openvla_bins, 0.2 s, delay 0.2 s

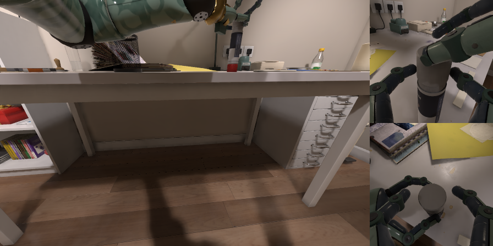R 155 -309 339, -51 27 82, 80 -21 57, 42, tips 0 -27 97, 0 26 97. L 150 -279 355, 72 -22 66, 70 28 -66, 32, tips 0 23 93, 0 -19 95. Head 39 23. Camera 755, 0 -92 -39

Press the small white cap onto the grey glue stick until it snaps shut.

128 128 128 128 128 128 138 128 128 128 128 128 128 128 133 129 126 127 130 97 128 128 128 128 128 128 128 128
